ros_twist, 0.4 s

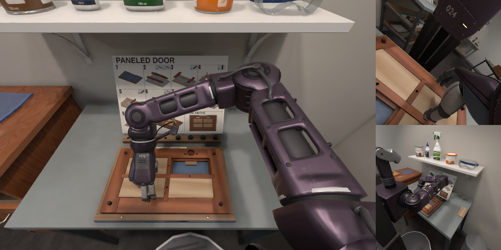R 313 52 72, 0 -1 -100, -98 19 0, 64, tips 12 1 105, 20 77 106, 5 77 105, -8 34 53, -18 33 48. Base. Camera 129 -15 508, 66 -12 -74, -17 -98 0

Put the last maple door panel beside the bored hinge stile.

twist: {linear: {x: 0.000, y: 0.001, z: 0.041}, angular: {x: 0.01, y: 0.00, z: 0.00}}
gripper: {position: 0.066}
thumb: {thumb_x: 0.000, thumb_y: 0.000, thumb_z: 0.000}
index: {index_x: 0.000, index_y: 0.003, index_z: 0.000}
middle: {middle_x: 0.000, middle_y: 0.002, middle_z: 0.000}
ring: {ring_x: 0.000, ring_y: -0.001, ring_z: 0.007}
little: {little_x: 0.002, little_y: 0.000, little_z: 0.003}
cmd_vel: {linear: {x: 0.000, y: 0.000}, angular: {z: 0.000}}
